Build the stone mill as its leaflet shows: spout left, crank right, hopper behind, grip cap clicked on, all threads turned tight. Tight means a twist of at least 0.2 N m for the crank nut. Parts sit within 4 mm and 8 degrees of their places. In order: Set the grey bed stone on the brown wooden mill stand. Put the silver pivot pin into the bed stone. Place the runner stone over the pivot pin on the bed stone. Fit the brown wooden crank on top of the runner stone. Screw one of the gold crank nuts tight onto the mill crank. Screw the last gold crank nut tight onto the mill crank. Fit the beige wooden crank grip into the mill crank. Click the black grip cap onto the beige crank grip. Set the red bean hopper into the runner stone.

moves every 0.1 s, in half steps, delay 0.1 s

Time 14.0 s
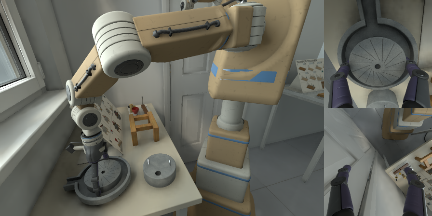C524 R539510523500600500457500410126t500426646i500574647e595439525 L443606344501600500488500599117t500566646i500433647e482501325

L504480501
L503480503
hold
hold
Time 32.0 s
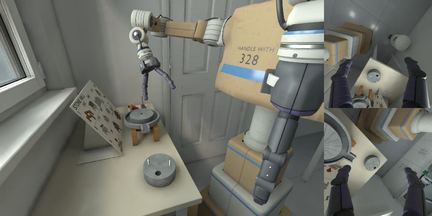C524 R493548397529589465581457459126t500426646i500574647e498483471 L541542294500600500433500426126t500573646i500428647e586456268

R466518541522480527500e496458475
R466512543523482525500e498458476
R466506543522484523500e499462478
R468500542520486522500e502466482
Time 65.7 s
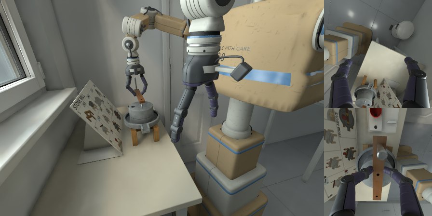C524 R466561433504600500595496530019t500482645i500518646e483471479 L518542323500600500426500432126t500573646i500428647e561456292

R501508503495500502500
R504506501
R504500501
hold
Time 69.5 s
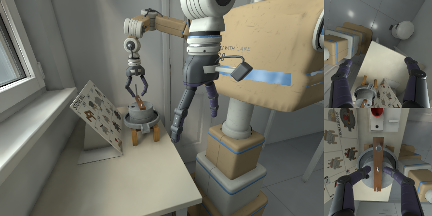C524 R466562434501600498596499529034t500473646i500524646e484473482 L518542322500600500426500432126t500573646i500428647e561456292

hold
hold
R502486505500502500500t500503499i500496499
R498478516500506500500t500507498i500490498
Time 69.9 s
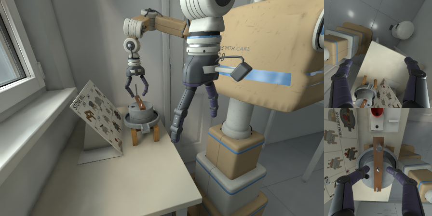C524 R465562434502600498596499529040t500472646i500528646e484473481 L518542322500600500426500432126t500573646i500428647e561456292

R491486548502512501500t500503499i500497499
R485504578502520501500t500499501i500502501
R479522594502526501500e522520559
R476538604502530501500e522530557
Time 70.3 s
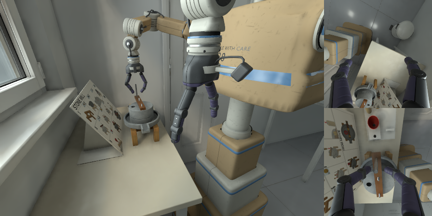C524 R462562449501600498599499515035t500474646i500525646e488475493 L518542323500600500426500432126t500573646i500428647e561456292

R475546606502530501500t500499500e524532553
R476550604502528501500
R478552598503528503500
R478558598503528503500
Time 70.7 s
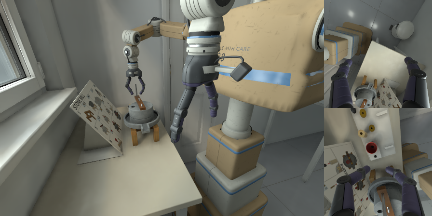C524 R457572469501600498600498496037t500473646i500526647e492480502 L518542323500600500426500432126t500573646i500428647e561456292

R480564593503526503500e511552523
R480570586501524503500e506552513
R485578571501520503500e500548500
R488578553501516503500
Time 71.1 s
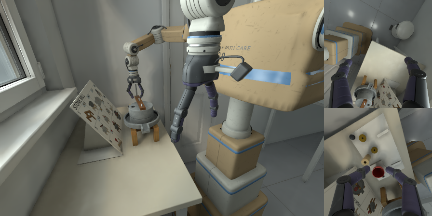C524 R452587489501600499597499477037t500473646i500526647e495490507 L518542323500600500426500432126t500573646i500428647e561455292

R494562528
R499540510
R503518499501500503500
hold
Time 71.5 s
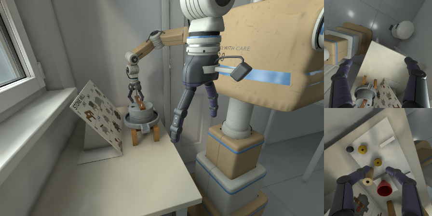C524 R450600494500600500596500472037t500473646i500526647e494497505 L518542322500600500426500432126t500573646i500428647e561456292

hold
hold
R501510498
R501524496500502500500
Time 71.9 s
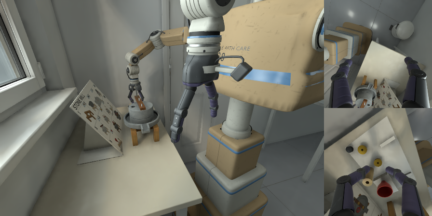C524 R450601494500600500596500472037t500473646i500526647e493498505 L518542323500600500426500432126t500573646i500428647e561456292

R501536496
R503542499
R503536499499500502500
R503522499
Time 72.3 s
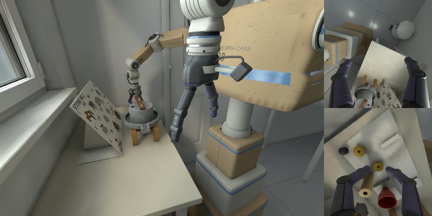C524 R450609494501600500596500471037t500473646i500526647e491501502 L518542322500600500426500432126t500573646i500428647e561456292

R503508497
hold
hold
hold
R504498501
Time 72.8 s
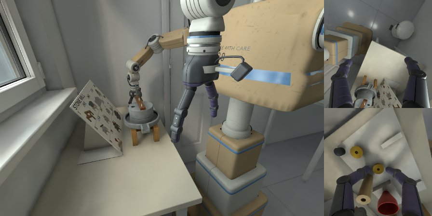C524 R450611494500600500596500471037t500473646i500526647e491503501 L518542322500600500426500432126t500573646i500428647e561456292

hold
R505498504
hold
R504498501
hold
Rt500505500i500496500
hold
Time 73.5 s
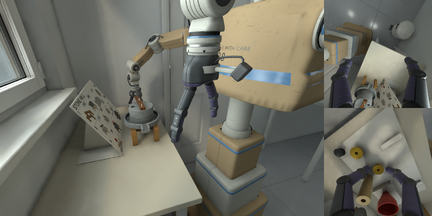C524 R450611494500600500596500471037t500473646i500526646e491503501 L518542323500600500426500432126t500573646i500428647e561456292

Rt500505500i500495500
Rt500505500i500495500
Rt500505500i500495500
Rt500505500i500495500
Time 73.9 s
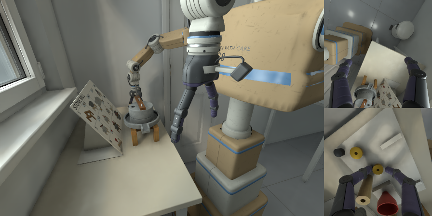C524 R450611494500600500596500471029t500478646i500524647e491503501 L518542322500600500426500432126t500573646i500428647e561456292

Rt500505500i500499500
Rt500505500
Rt500505500
Rt500502499i500495499
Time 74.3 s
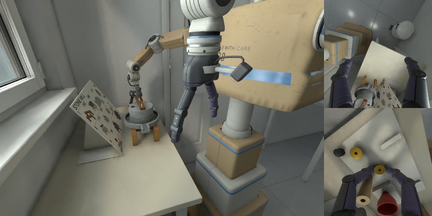C524 R450611494500600500596500471024t500484646i500525647e491503501 L518542322500600500426500432126t500573646i500428647e561456292

Rt500505497i500488497
Rt500509496i500483495
R502496501i500483495
R502484501t500508497
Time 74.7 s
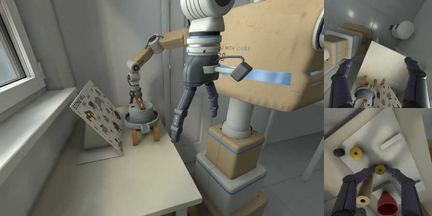C524 R450611494500600500596500471020t500486646i500523646e491503501 L518542323500600500426500432126t500573646i500428647e561456292

R503464499
R503434497500498500500t500509496
R506408496500496500500
R509392493500490500500
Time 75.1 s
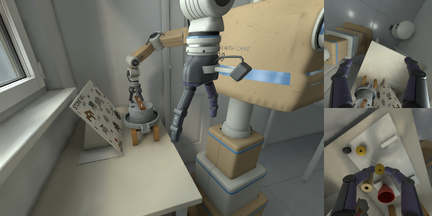C524 R450599494499600500596501472020t500486645i500522646e494497506 L518542323500600500426500432126t500573646i500428647e561456292

R512382489501484498500
R517380481501474498500
R525384473501462498500
R532398463501446498500e509462503
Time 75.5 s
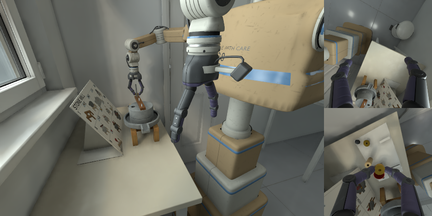C524 R453578491499600500599501487020t500486645i500522646e499491511 L518542323500600500426500432126t500573646i500428647e561456292

R540412455501434498500e505448498
R543434452501430498500e501450492
R543452450501426498500e498458489
R544468448501424498500e495466485
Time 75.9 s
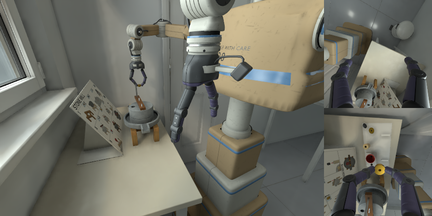C524 R460561482499600500594501534020t500486645i500522646e502482513 L518542322500600500426500432126t500573646i500428647e561456292

R540474446501422498500e491474484
R535476444501422498500
R528476444501424498500
R525474441501424498500
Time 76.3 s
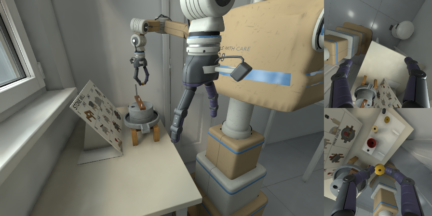C524 R467557470499600500561500579020t500486645i500522646e501477510 L518542323500600500426500432126t500573646i500428647e561456292

R521476442499424497500
R513476439498424499500e479464458
R507476439498424499500
R503474437500424500500
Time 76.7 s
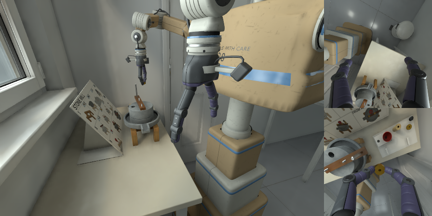C524 R470552458500600500508500600020t500486645i500522646e497470503 L518542323500600500426500432126t500573646i500428647e561456292

R499476438498426499500
R496480435498424499500
R491484435498424499500
R491492435500424500500e479476433
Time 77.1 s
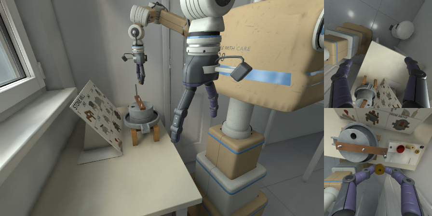C524 R469548443500600500448500585020t500486645i500522646e491463489 L518542323500600500426500432126t500573646i500428647e561456292

R493506436499428502500e480484436
R496530446499438502500
R497550461498454499500
R499548480498476499500
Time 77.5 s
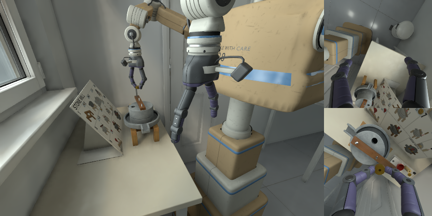C524 R467554431500600501416500554020t500486645i500522646e486463477 L518542322500600500426500432126t500573646i500428647e561456292

R500536494497492501500
R502518501
R504504501
hold
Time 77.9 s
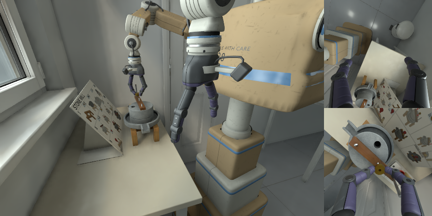C524 R466559430500600500414500550020t500486645i500522646e485466476 L518542323500600500426500432126t500573646i500428647e561456292

hold
R507504498502500501500
R510508495
R510506495503500499500
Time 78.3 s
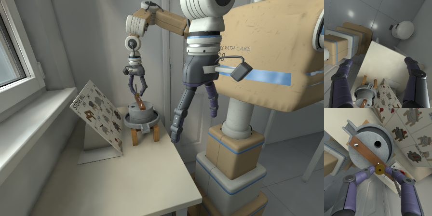C524 R467560430500600500414500550020t500486645i500522646e484466476 L518542322500600500426500432126t500573646i500428647e561456292

hold
hold
hold
R502500501
R502506501
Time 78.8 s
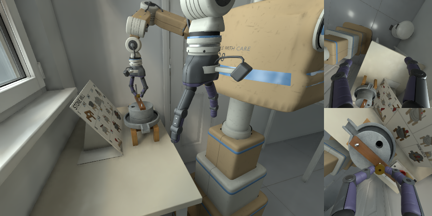C524 R468561430501600501414500550020t500486645i500522646e484466475 L518542322500600500426500432126t500573646i500428647e561456292

R504510501
R504510501
hold
R503500499
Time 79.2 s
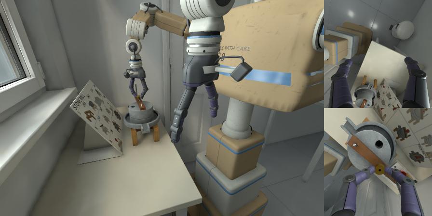C524 R468563430501600501414500550020t500486645i500522646e483468475 L518542322500600500426500432126t500573646i500428647e561456292

hold
hold
R502502501
R504506501
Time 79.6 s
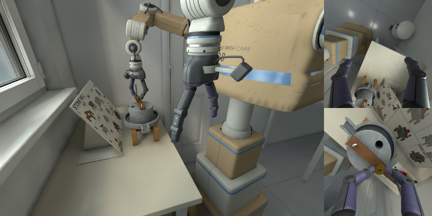C524 R468564430501600501414500550020t500486645i500522646e483468474 L518542322500600500426500432126t500573646i500428647e561456292

hold
R503500499
hold
hold
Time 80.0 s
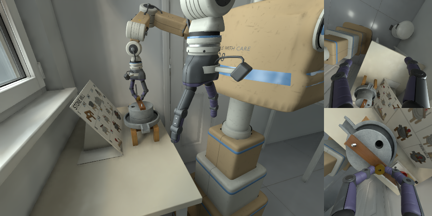C524 R468565430501600501414500550020t500485645i500522646e483469474 L518542322500600500426500432126t500573646i500428647e561456292

Rt500511496i500481493
R503496499500504500500t500520491i500469486
R503496499500526500500t500526486i500461478
R501496498500552500500t500527485i500461478
R501496498499582502500i500461478
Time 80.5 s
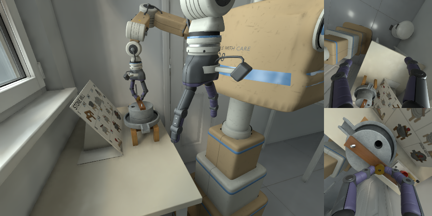C524 R468565430501600501418500557019t500486645i500521646e483469474 L518542322500600500426500432126t500573646i500428647e561456292

R501496498499602502500
R499496497500610500500
R499496497500614500500
R498496499500614500500
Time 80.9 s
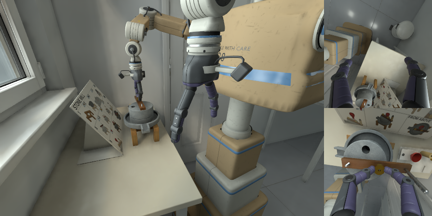C524 R467565430501600500472500596018t500486645i500521646e482472476 L518542322500600500426500432126t500573646i500428647e561456292

R498496499500612500500
R500496500500614500500e499506504
R499496502499614502500
R499496502500614500500
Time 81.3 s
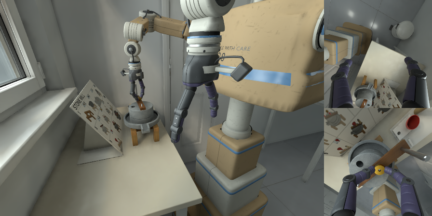C524 R466566430501600499562500579018t500486645i500521646e482475477 L518542322500600500426500432126t500573646i500428647e561456292

R499496502500614500500
R501496503500612500500e501496498
R501496503500614500500
R503496503500614500500e500500500
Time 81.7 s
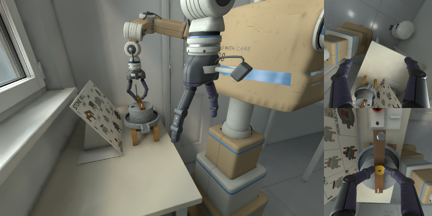C524 R466566430500600499598500517018t500486645i500521646e482476478 L518542323500600500426500432126t500573646i500428647e561456292

R503496503500612500500
R504496501500614500500e500494494
R506496502500616500500
R506496502500614500500e499500496
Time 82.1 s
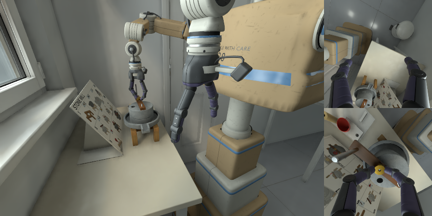C524 R466566431499600499579500439018t500486645i500521646e482476479 L518542323500600500426500432126t500573646i500428647e561456292

R506496500500614500500
R506496500500614500500e499494491
R506496500500610500500
R505496498500612500500e498500495
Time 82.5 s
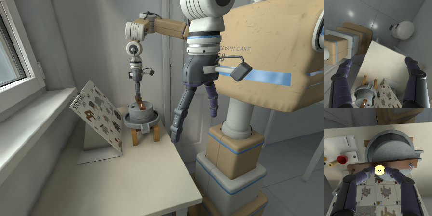C524 R467566432499600500497500400018t500486645i500521646e482475479 L518542323500600500426500432126t500573646i500428647e561456292

R505496498498614499500e498502493
R505496498500612500500e500492489
R505496498500610500500
R503496497500592500500
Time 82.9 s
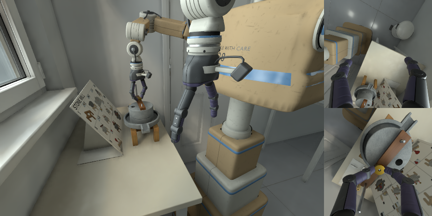C524 R467566431499600501430500428018t500486645i500521646e482475478 L518542323500600500426500432126t500573646i500428647e561456292

R503496497500568500500e498502495
R503496499500538500500
R503496499
hold
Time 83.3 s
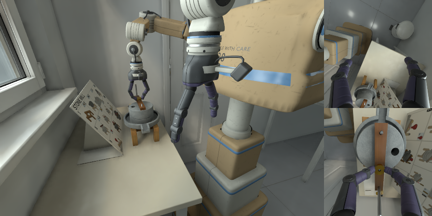C524 R468566431500600501404500472018t500486645i500521646e482476477 L518542322500600500426500432126t500573646i500428647e561456292

hold
R503496499500496500500t500514494i500478492
R503496499500494500500t500499500i500499500
R503496499500492500500t500498500i500502500
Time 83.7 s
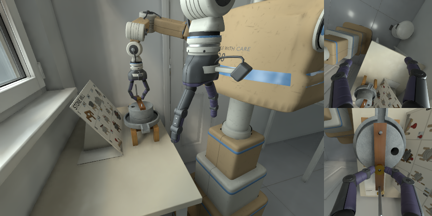C524 R468566431500600501404500472019t500486645i500521646e481476477 L518542322500600500426500432126t500573646i500428647e561456292

R503496499500488500500t500496500i500504500
R502496501500470500500t500490500i500507500
R502494501499448502500t500489500i500507500
R500492500499422502500t500492500i500502500e502488494
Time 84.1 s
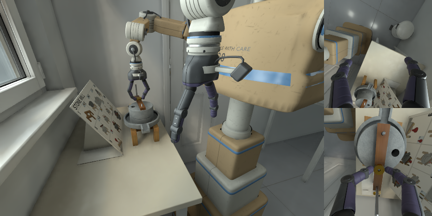C524 R467565431500600501408500460028t500480646i500525646e482475477 L518542322500600500426500432126t500573646i500428647e561456292

R500492500500400500500t500497500i500499500e503484492
R501492498500390500500
R501490496500388500500t500501500
R503492497502386501500
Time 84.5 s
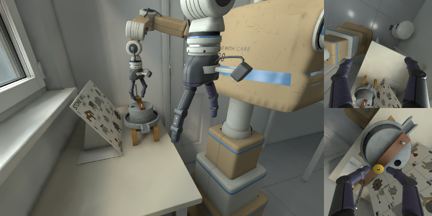C524 R467564431499600500454499411038t500472646i500527646e482473478 L518542322500600500426500432126t500573646i500428647e561456292

R503496499502388501500e501488492
R504496501500388500500
R504496499500390500500
R504496499500386500500
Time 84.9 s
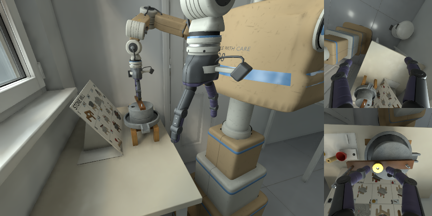C524 R467564430499600500534500406037t500473646i500527646e483471477 L518542322500600500426500432126t500573646i500428647e561456292

R503496499499386502500
R502496501499388502500
R502498501502390501500
R503498499502388501500e495508496
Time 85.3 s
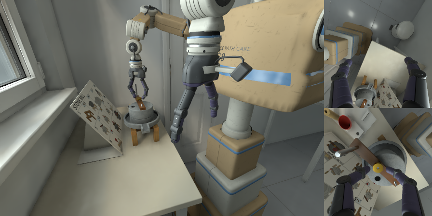C524 R467564430499600499593500462037t500473646i500527646e483470477 L518542322500600500426500432126t500573646i500428647e561456292

R503496499500386500500
R504496501500386500500
R503496499499386502500
R503496499499386502500e498506495
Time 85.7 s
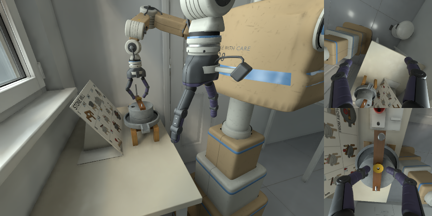C524 R467564431501600499585500553037t500473646i500527646e483470477 L518542322500600500426500432126t500573646i500428647e561456292

R503496499500388500500
R504498499500388500500
R503498499499388502500
R503500499499390502500e496506492
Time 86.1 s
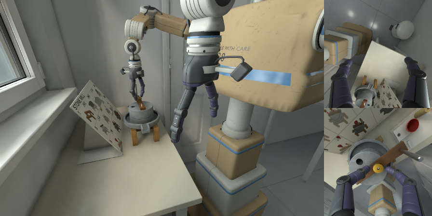C524 R467564430501600499528500596037t500473646i500527646e483470477 L518542322500600500426500432126t500573646i500428647e561456292

R503502499502388501500
R504502501502386501500
R504502501500390500500e497506497
R503502499500406500500
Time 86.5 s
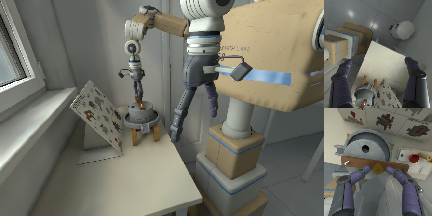C524 R467565431501600501441500580037t500473646i500527646e483470476 L518542322500600500426500432126t500573646i500428647e561456292

R503502499500430500500
R504498499500462500500
hold
hold
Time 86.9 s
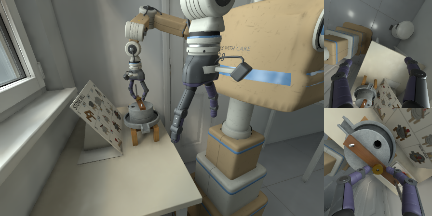C524 R467565430500600501412500548037t500473646i500527646e482470475 L518542322500600500426500432126t500573646i500428647e561456292

hold
Rt500504500i500496500
R502498501
Rt500504500i500496500
Rt500504500i500496500
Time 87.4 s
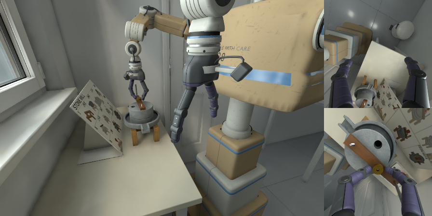C524 R467565431500600501413500549029t500477646i500523646e482471475 L518542322500600500426500432126t500573646i500428647e561456292

Rt500504500i500496500
Rt500504500i500496500
Rt500499500i500496500
Ri500496500
Rt500505498i500494498
Rt500517494i500479491
